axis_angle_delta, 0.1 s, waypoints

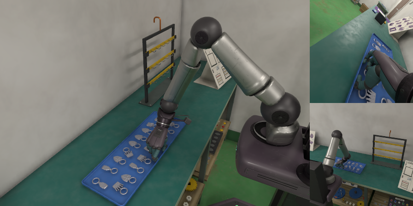R 454 107 781, 0 0 -100, 2 100 0, 26, tips 17 18 106, 16 75 107, 6 44 74, -10 40 66, -21 39 60. Base. Camera 148 719 1496, 40 -74 -54, -89 -46 -1

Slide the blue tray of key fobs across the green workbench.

position: -2.1 0.1 0.0; rotation: 0.35 0.69 -0.63 0.2; gripper: 2.7; thumb: 0.1 0.0 0.0; index: 0.0 0.1 0.0; middle: 0.0 0.0 0.0; ring: 0.0 0.0 0.0; little: 0.0 0.0 0.0
base: 0.0 0.0 0.0
